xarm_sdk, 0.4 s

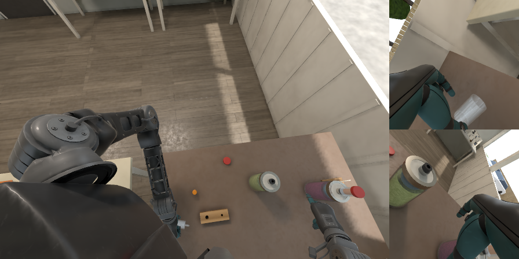R 521 -333 219, 27 -21 -94, 64 77 1, 72, tips 15 -12 123, 15 106 123, 7 43 74, -10 41 66. L 16 -44 66, 23 -26 -94, 73 68 0, 36, tips 15 -12 124, 16 -81 125, 7 -44 74, -10 -40 66. Base. Head 52 69. Camera 195 44 921, 22 28 -93, 78 -62 0
right.set_servo_cartesian([520.5, -332.6, 218.6, 179.1, 19.9, 140.0])
right.set_gripper_position(636)
right.move_thumb(15.1, -12.3, 122.9)
right.move_index(15.0, 105.7, 123.3)
right.move_middle(6.6, 43.2, 73.9)
right.move_ring(-9.8, 40.6, 65.9)
left.set_servo_cartesian([16.4, -43.7, 65.5, -179.8, 20.3, 133.0])
left.set_gripper_position(315)
left.move_thumb(15.0, -11.9, 124.4)
left.move_index(15.5, -81.4, 125.5)
left.move_middle(6.5, -43.6, 74.1)
left.move_ring(-9.8, -40.2, 66.3)
base.move(0.0, 0.0, 0.0)
head.move(51.6, 68.8)

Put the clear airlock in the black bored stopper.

right.set_servo_cartesian([520.3, -332.4, 218.4, 179.1, 19.9, 140.0])
right.move_thumb(15.9, -12.1, 122.5)
right.move_middle(6.6, 43.2, 73.6)
right.move_ring(-9.9, 40.8, 65.3)
left.set_servo_cartesian([15.9, -43.0, 32.8, -179.6, 20.3, 133.7])
left.set_gripper_position(311)
left.move_thumb(15.1, -12.0, 124.5)
left.move_index(15.5, -81.6, 125.5)
left.move_middle(6.5, -43.7, 73.7)
left.move_ring(-9.8, -40.0, 66.0)
base.move(0.0, 0.1, 0.0)
